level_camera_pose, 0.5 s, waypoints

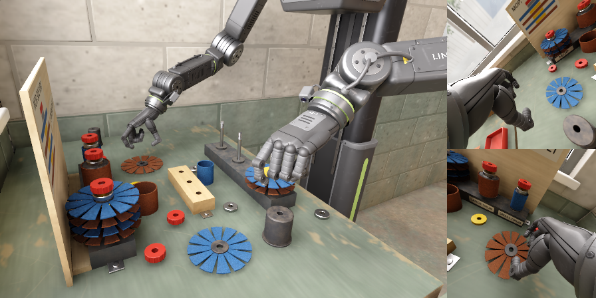R -213 311 720, 14 95 -29, -90 0 -43, 30, tips 13 10 91, 13 68 91, 5 37 62, -9 34 55, -19 34 49. L 89 207 363, -14 99 -9, 82 17 54, 30, tips 12 -10 91, 13 -69 92, 5 -36 62, -8 -34 55, -18 -33 50. Base. Camera 358, 1 39 92, 100 -4 0
R447578430514595471410500457030t500500500i500500500m500500500r500500500l500500500 L522552341486599491582517554030t500500500i500500500m500500500r500500500l500500500 B500500500

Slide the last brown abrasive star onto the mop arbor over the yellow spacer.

R444579430513595470408500460027t500503500i500499500l501499501 Lt499500500
